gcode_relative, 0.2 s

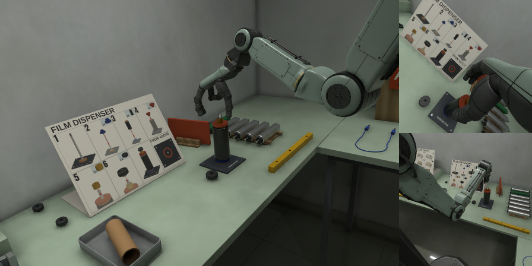R 539 388 222, 0 0 -100, 55 84 0, 85, tips 19 4 148, 31 108 150, 8 108 150, -13 48 80. Camera -444 449 538, 93 0 -37, -3 -100 -8

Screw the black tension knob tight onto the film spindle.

G91 G1 X-25.8 Y12.5 Z-33.2 A0.4 B0.1 C0.7 S85.5
